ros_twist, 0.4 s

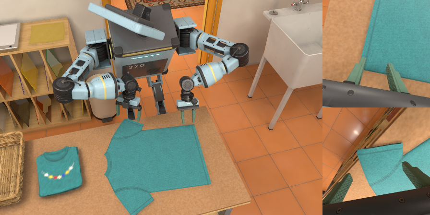R 370 -157 872, 20 -14 -97, 57 82 0, 110. L 474 150 855, 50 -5 -87, -11 -99 0, 45. Base. Camera 1370 -240 2048, -64 17 -75, 26 97 0

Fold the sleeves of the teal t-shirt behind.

right_twist: {linear: {x: 0.003, y: -0.006, z: -0.047}, angular: {x: 0.02, y: -0.01, z: 0.00}}
right_gripper: {position: 0.062}
left_twist: {linear: {x: 0.001, y: 0.005, z: -0.032}, angular: {x: 0.00, y: 0.00, z: 0.00}}
left_gripper: {position: 0.045}
cmd_vel: {linear: {x: 0.000, y: 0.000}, angular: {z: 0.000}}
